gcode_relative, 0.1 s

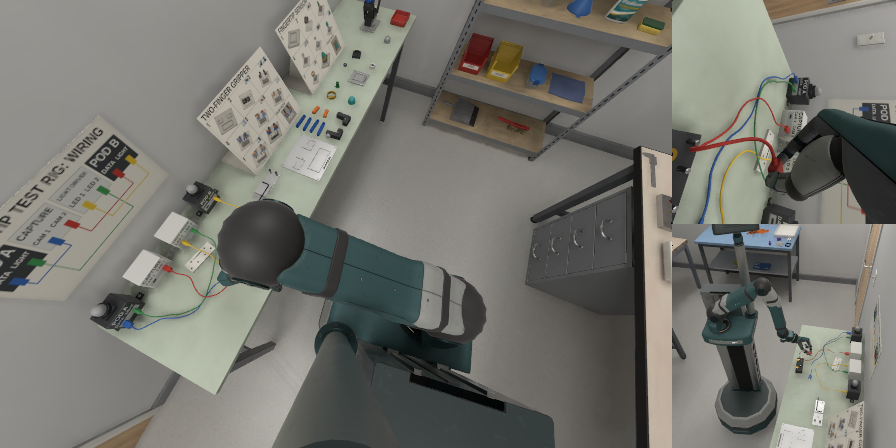R 52 551 124, 48 46 -75, -70 72 0, 5, tips 15 33 124, 15 61 125, 7 45 62. Base. Camera -8 188 894, 35 10 -93, 27 -96 0

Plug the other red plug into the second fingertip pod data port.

G91 G1 X-1.1 Y0.2 Z-0.1 A0.0 B0.0 C0.0 S0.0
M100 (base) 19.1 0.2 1.3
